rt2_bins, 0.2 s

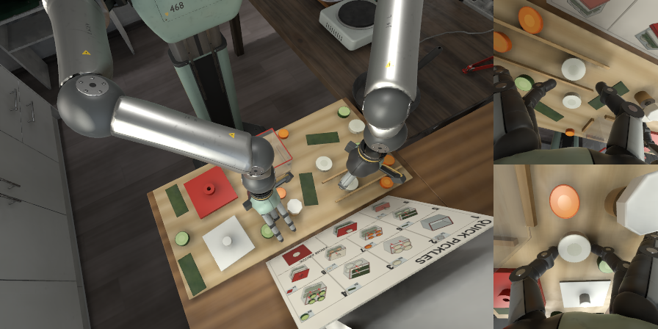R 580 -64 28, 2 1 -100, 98 18 3, 50, tips 0 -36 145, 23 101 131, 0 31 146, -23 101 131. L 629 196 83, -3 3 -100, 31 -95 -3, 63, tips 0 41 145, 23 -100 132, 0 -39 147, -23 -100 132. Base. Camera 777 -138 761, -43 11 -90, 44 89 -10

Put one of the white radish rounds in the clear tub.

0 128 129 134 128 128 128 188 128 129 128 128 126 130 128 128 128 128 126 130 128 128 128 128 128 128 128 128 128 128 128 128 128 128 128 128 128 128 128 128 128 128
